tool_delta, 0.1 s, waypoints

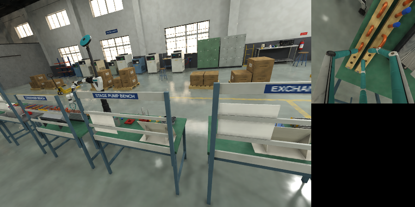R -1866 1009 2448, 1 100 0, -36 0 -93, 38, tips 0 -26 200, 22 13 200, -22 13 200. Base. Camera 1079, -5 41 91, 99 13 0

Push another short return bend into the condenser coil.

R500499530500500500499t500500500i500500500m501500500 B500500500
